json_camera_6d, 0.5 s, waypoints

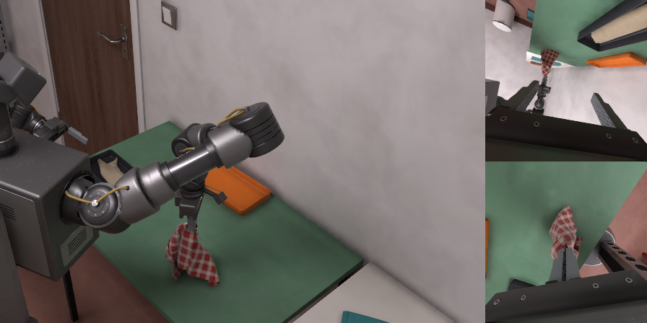R -141 179 1711, -4 79 61, -15 60 -78, 3. L -539 -39 1948, 84 54 -8, 42 -55 73, 100. Base. Camera 2182, 5 -79 -61
{"right": {"position": [-0.141, 0.179, 1.711], "rotation": [0.988, 0.126, -0.093, -0.150, 0.602, -0.784], "gripper": 0.003}, "left": {"position": [-0.539, -0.039, 1.948], "rotation": [-0.346, 0.643, 0.683, 0.418, -0.547, 0.726], "gripper": 0.100}, "base": [0.000, 0.000, 0.000]}

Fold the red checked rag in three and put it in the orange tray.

{"right": {"position": [-0.213, 0.043, 1.704], "rotation": [0.988, 0.128, -0.089, -0.149, 0.601, -0.785], "gripper": 0.005}, "left": {"position": [-0.541, -0.039, 1.945], "rotation": [-0.327, 0.658, 0.678, 0.412, -0.546, 0.729], "gripper": 0.100}, "base": [0.000, 0.000, 0.000]}
